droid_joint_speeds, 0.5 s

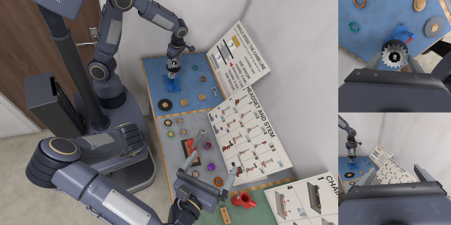R joints -3 -33 -57 101 46 85 57, 252 -438 456, 85 53 -10, 51 -75 43, 110. L joints -31 28 -31 101 -7 56 126, 450 199 168, 0 0 -100, -87 -50 0, 76. Torso joints 550. Base. Camera 32 -515 995, 27 43 -86, 92 -39 9

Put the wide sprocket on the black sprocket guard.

[0.00, 0.00, 0.00, 0.00, 0.00, 0.00, 0.00, 0.00, 0.01, 0.01, 0.00, 0.01, 0.01, -0.02, -0.01, 0.42, 0.000, 0.000, 0.000, 0.000]
